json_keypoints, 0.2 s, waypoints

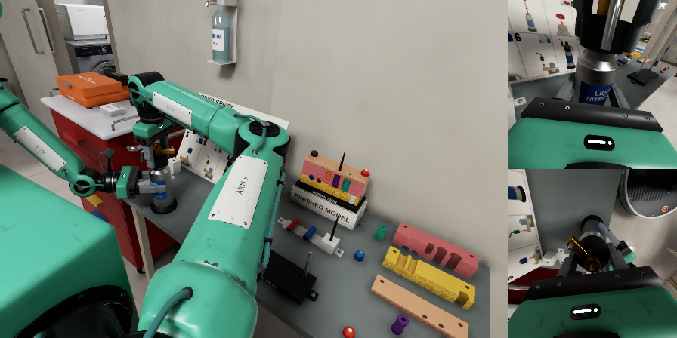R 535 218 178, 0 0 -100, -99 -15 0, 57. L 538 215 96, 66 -75 -8, -75 -66 0, 61. Base. Camera 49 -330 591, 76 37 -53, 47 -88 7
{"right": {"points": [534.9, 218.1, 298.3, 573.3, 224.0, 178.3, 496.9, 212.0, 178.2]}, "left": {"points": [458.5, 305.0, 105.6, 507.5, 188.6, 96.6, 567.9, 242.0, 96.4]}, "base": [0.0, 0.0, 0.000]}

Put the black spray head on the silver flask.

{"right": {"points": [535.7, 218.2, 298.2, 592.1, 227.1, 178.2, 479.3, 209.2, 178.2]}, "left": {"points": [458.5, 305.4, 105.2, 511.5, 192.5, 95.8, 564.4, 239.5, 95.5]}, "base": [0.0, -0.1, 0.000]}
